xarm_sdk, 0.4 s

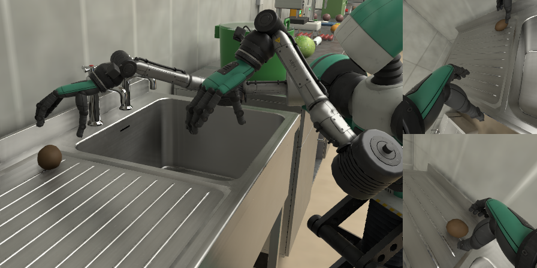R 827 -288 994, 35 17 -92, 92 -25 31, 81, tips 15 -1 124, 21 95 125, 4 95 125, -13 96 121, -27 95 107. L 531 -13 1066, 0 0 -100, -100 0 0, 96, tips 15 12 123, 21 -106 124, 4 -106 125, -13 -107 122, -28 -104 102. Camera 896 772 1373, -36 -86 -36, -93 38 3
right.set_servo_cartesian([827.2, -287.9, 993.9, 161.6, -14.3, 79.2])
right.set_gripper_position(720)
right.move_thumb(15.0, -1.3, 124.4)
right.move_index(21.4, 95.1, 125.2)
right.move_middle(4.2, 94.8, 125.4)
right.move_ring(-12.6, 95.5, 121.3)
right.move_little(-27.2, 94.7, 107.1)
left.set_servo_cartesian([531.4, -13.4, 1065.9, -180.0, -0.2, -90.0])
left.set_gripper_position(850)
left.move_thumb(15.1, 12.0, 123.1)
left.move_index(21.1, -105.7, 124.2)
left.move_middle(4.0, -106.2, 125.3)
left.move_ring(-12.5, -106.9, 121.6)
left.move_little(-28.1, -104.4, 102.2)

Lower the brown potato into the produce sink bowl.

right.set_servo_cartesian([831.6, -287.7, 986.0, 161.4, -14.3, 79.1])
right.set_gripper_position(684)
right.move_thumb(15.0, 1.7, 124.4)
right.move_index(21.4, 92.1, 125.2)
right.move_middle(4.2, 91.8, 125.4)
right.move_ring(-12.6, 92.5, 121.3)
right.move_little(-27.2, 93.8, 107.1)
left.set_servo_cartesian([531.1, -13.6, 1066.1, -180.0, -0.2, -90.0])
